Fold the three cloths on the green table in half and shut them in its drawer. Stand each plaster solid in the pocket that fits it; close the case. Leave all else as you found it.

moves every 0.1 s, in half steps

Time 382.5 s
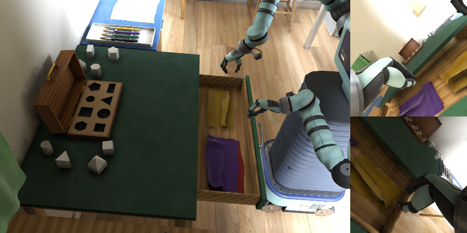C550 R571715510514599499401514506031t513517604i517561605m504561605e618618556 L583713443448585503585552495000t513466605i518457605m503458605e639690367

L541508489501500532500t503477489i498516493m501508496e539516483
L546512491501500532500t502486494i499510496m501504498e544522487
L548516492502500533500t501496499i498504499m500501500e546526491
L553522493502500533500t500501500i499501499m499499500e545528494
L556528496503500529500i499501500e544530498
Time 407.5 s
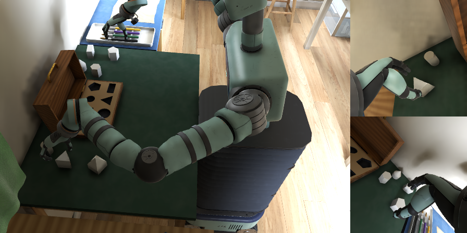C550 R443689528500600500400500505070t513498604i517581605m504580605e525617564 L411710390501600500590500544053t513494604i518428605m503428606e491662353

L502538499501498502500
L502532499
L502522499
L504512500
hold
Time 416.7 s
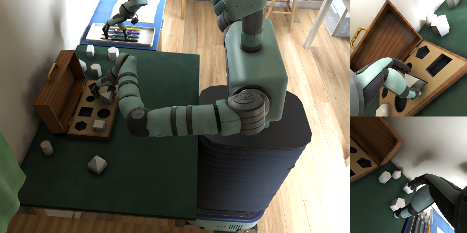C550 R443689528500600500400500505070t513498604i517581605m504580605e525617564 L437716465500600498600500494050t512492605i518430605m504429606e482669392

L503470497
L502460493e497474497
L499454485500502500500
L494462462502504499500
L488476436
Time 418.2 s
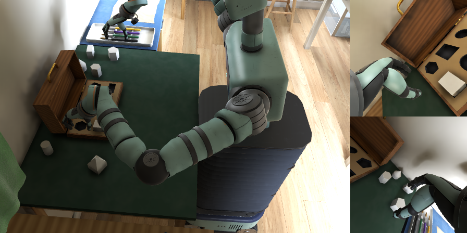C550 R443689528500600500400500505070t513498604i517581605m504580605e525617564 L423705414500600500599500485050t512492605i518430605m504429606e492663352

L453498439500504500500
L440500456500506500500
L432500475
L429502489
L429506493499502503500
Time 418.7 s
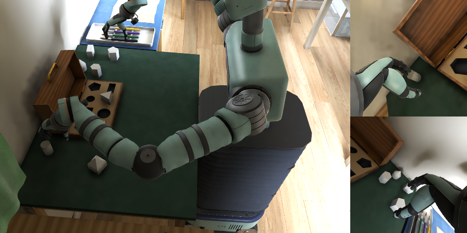C550 R443689528500600500400500505070t513498604i517581605m504580605e525617564 L404706404501600500598499482050t512492605i518430605m504429606e490664356

L432508496499504503500
L450514498
L470522499
L487532501
L498536501
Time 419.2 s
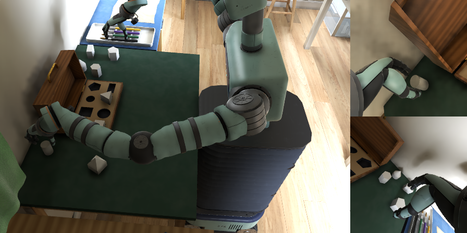C550 R443689528500600500400500505070t513498604i517581605m504580605e525617564 L394713403500600500598500480050t512492605i518430605m504429606e485666369

L504532499
L504522500500502500500
L504510500
hold
hold
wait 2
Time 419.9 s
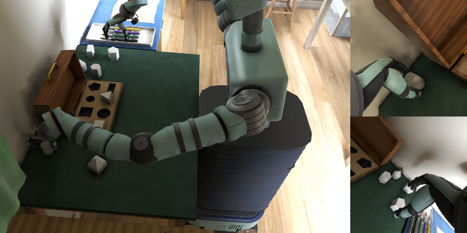C550 R443689528500600500400500505070t513498604i517581605m504580605e525617564 L394718404500600500598500479050t512492605i518430605m504429606e485669370

hold
L504496500
hold
L504496500
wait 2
Lt500498500i500503500m500503500
Lt500495500i500505500m500505500
Li500505500m500505500
Lt500496500i500505500m500505500
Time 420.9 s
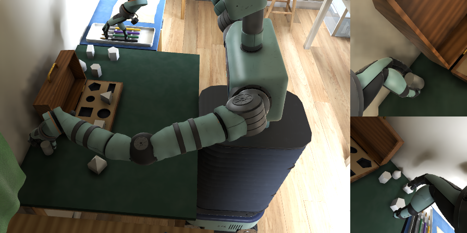C550 R443689528500600500400500505070t513498604i517581605m504580605e525617564 L394718404500600500598500479042t512488605i518434605m504434606e485669370

Lt500496500i500505500m500506500
Lt500496500i500505500m500506500
Lt500496500i500505500m500506500
Lt500495500i500505500m500506500
Lt500495500i500505500m500506500
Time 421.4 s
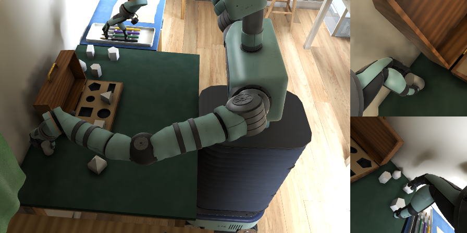C550 R443689528500600500400500505070t513498604i517581605m504580605e525617564 L394718404500600500598500479029t513483605i518441605m504442606e485669370

Lt500495500i500505500m500506500
Lt500498499i500501500m500502499
Lt501492498i499503499m500502498
Lt501487497i499505498m500503498
Lt501486497i499507498m500504498
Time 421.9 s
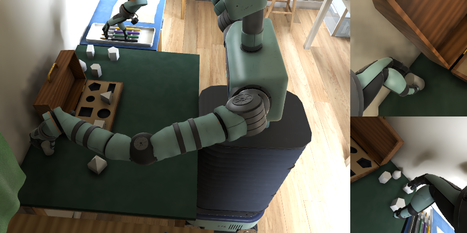C550 R443689528500600500400500505070t513498604i517581605m504580605e525617564 L394718404500600500598500479026t513482604i518442605m504443605e485669370

Lm500505498
Li500508498
hold
hold
L504484499
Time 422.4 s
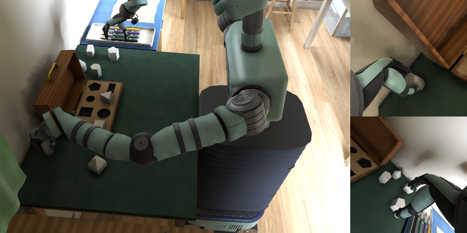C550 R443689528500600500400500505070t513498604i517581605m504580605e525617564 L394718404500600500598500479026t513482604i518443605m503443605e485669370

L506470500
L520462501e502482478
L537460501500502500500e510482460
L558466501500506500500
L574476502
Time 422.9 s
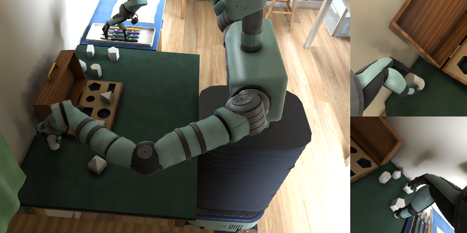C550 R443689528500600500400500505070t513498604i517581605m504580605e525617564 L403709404499600500597500477026t513482604i518443605m503444605e488665360

L581486505502504499500
L578488513502506499500
L562492534501508497500
L545494556501508497500
L530496572499506498500
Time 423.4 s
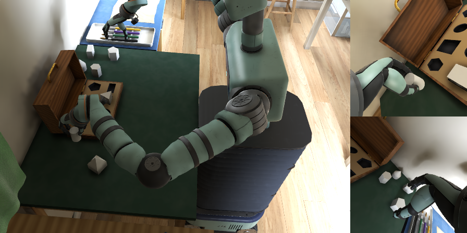C550 R443689528500600500400500505070t513498604i517581605m504580605e525617564 L420708414500600500596500471026t513482604i518443605m503444605e493665351

L520496576499504498500
L515496578502506499500
L512496577502506499500t499488497m500505499
L508496576500504500500
L506496577500504500500
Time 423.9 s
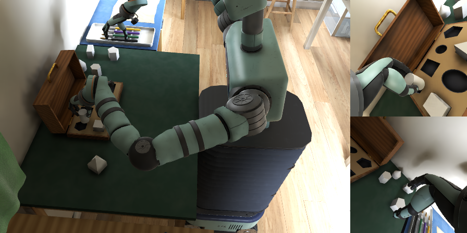C550 R443689528500600500400500505070t513498604i517581605m504580605e525617564 L422708436501600500594499467026t512481604i518443605m503443606e486666364

L502496578501506502500
L500496577501506502500
L499496575502504499500
L499498575502504499500t502488498e489494571
L499496569501504502500
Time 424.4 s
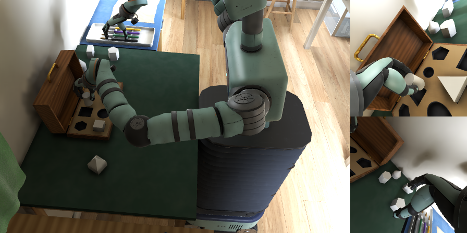C550 R443689528500600500400500505070t513498604i517581605m504580605e525617564 L421708457501600500593499463026t511481604i518443605m503443606e482666382

L500496560501504502500
L499500543501506502500
L500504523
L501510508
L502514499
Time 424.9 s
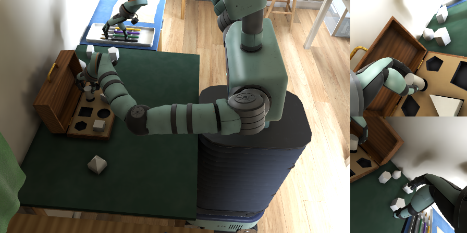C550 R443689528500600500400500505070t513498604i517581605m504580605e525617564 L420710466500600500592500460026t512482604i518443605m503443606e481666393

hold
hold
hold
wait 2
L500498496
hold
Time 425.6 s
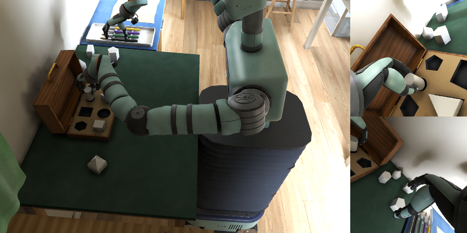C550 R443689528500600500400500505070t513498604i517581605m504580605e525617564 L420711466500600500592500460026t512482604i518443605m503443606e482667393

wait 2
L504498499
L504500499
L504502499
L502504499499502503500
L502504499
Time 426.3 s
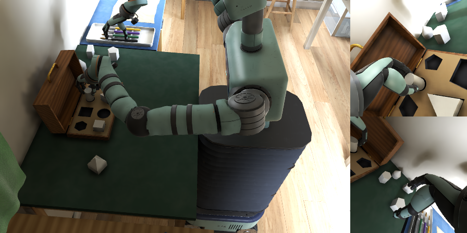C550 R443689528500600500400500505070t513498604i517581605m504580605e525617564 L420712466499600500591500460026t512482604i518443605m503443606e482668393

L504506499500500500500
L503508497
L503508497
L503508497
L501508497
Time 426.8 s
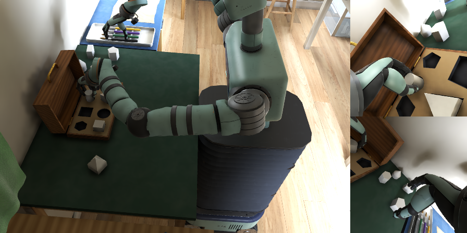C550 R443689528500600500400500505070t513498604i517581605m504580605e525617564 L420715466500600500591500460026t512482604i518443605m503443606e482669393

L502504499
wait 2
L503498497t501491498i499506499m500504499
Lt500497500i500502500m500501500
Lt500501500i500499500m500499500
Lt500501500i500499500m500499500
Lt500502500i500498500m500498500
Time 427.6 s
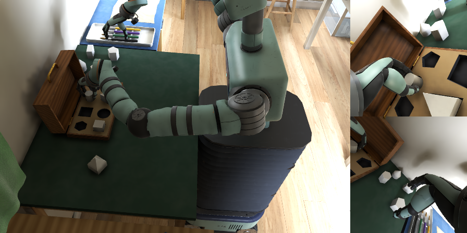C550 R443689528500600500400500505070t513498604i517581605m504580605e525617564 L420716466500600500591500460029t512483605i518441605m503442606e482670393

Lt500502500i500498500m500497500
Lt500506500i500494500m500493500
Li500493500m500492500
Lt501503500
Lm500497499
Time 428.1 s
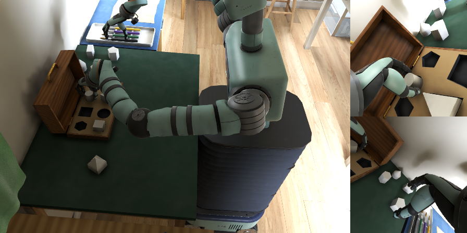C550 R443689528500600500400500505070t513498604i517581605m504580605e525617564 L420716466500600500591500460042t512488605i518434605m503433606e482670393

hold
hold
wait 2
L501484497t500505500i500495500m500495500
L503470497t500510500i500490500m500490500
L505460492
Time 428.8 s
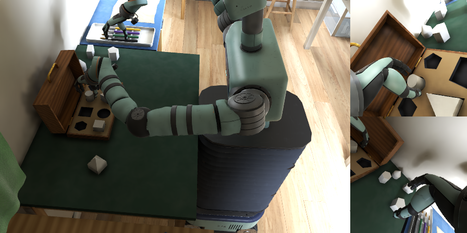C550 R443689528500600500400500505070t513498604i517581605m504580605e525617564 L420712466499600500591500460054t513494605i518427605m503427605e482668393

L507454480500502500500
L513462454500504500500
L516476430500504500500
L519484416
L521488410499504498500
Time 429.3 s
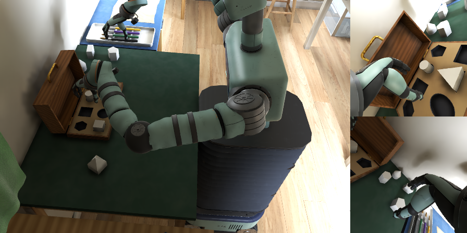C550 R443689528500600500400500505070t513498604i517581605m504580605e525617564 L424705450499600500590501457062t513498605i518424605m503424605e483666377

L522492412e520494417
L522494412499504498500e525492420
L524498412499504498500
L524498412499504498500
L524500412501506497500
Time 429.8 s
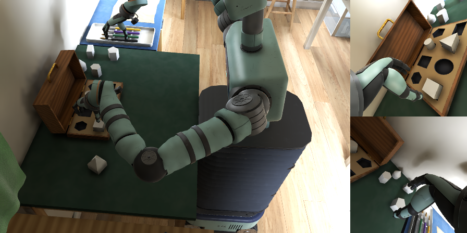C550 R443689528500600500400500505070t513498604i517581605m504580605e525617564 L430705426500600500588500453062t513498605i518424605m503424605e491664354

L524500412502506499500
L524500412500504500500
L525502413499504498500
L525504415499506498500
L523506416500506500500
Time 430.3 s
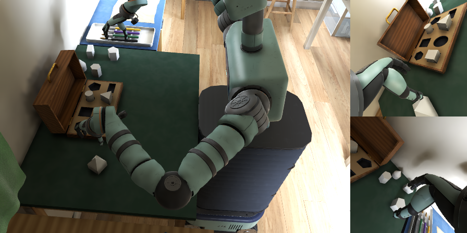C550 R443689528500600500400500505070t513498604i517581605m504580605e525617564 L437706402500600500586500449062t513498605i518424605m503424605e505662336

L522510423500506500500
L519514437
L512530459499502498500
L507542480
L503544492
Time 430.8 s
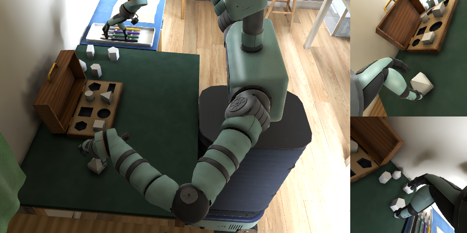C550 R443689528500600500400500505070t513498604i517581605m504580605e525617564 L440714389500600500584500446062t513498605i518424605m503424605e515662328

L502540499
L503530501
L503522501
L502510499
hold
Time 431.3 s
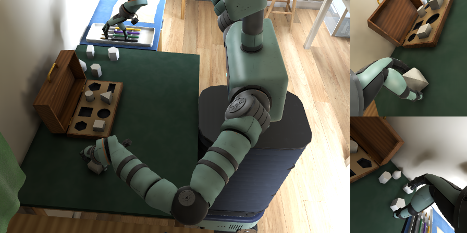C550 R443689528500600500400500505070t513498604i517581605m504580605e525617564 L440721389500600500584500446062t513498605i518424605m503424605e515666328

L503498501
hold
Lt500497500i500503500m501503500
Lt500495500i500505500m501505500
Li500505500m500505500
Lt500495500i500505500m500505500
Lt500496500i500505500m500505500
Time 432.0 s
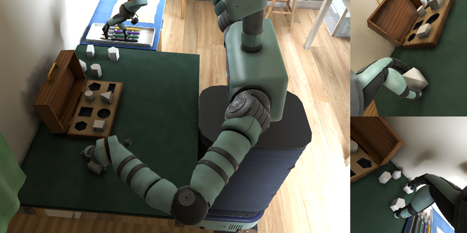C550 R443689528500600500400500505070t513498604i517581605m504580605e525617564 L440722389500600500584500446051t513493605i518430605m503429605e515666328

Lt500496500i500505500m500505500
Lt500496500i500505500m500505500
Lt500496500i500505500m500505500
Lt500501500i500505500m500505500
Lt500496500i500502500m499500500
Lt500490499i500504499m500501499
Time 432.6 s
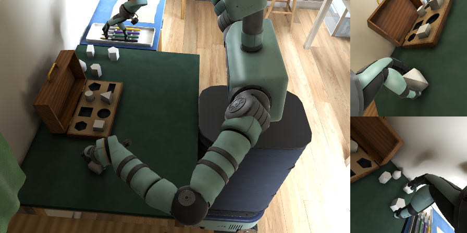C550 R443689528500600500400500505070t513498604i517581605m504580605e525617564 L440722389500600500584500446044t513491605i518435605m503435605e515666328

Lt501484498i499506499m500501499
Li499507499m501503499
Lt501485498i499510499m500506499
hold
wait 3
L501496502
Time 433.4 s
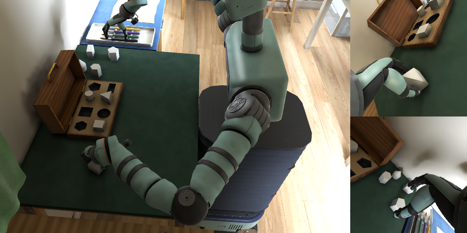C550 R443689528500600500400500505070t513498604i517581605m504580605e525617564 L440722389500600500584500446041t513489604i517435606m503435605e515666328

hold
hold
L503496501
hold
hold
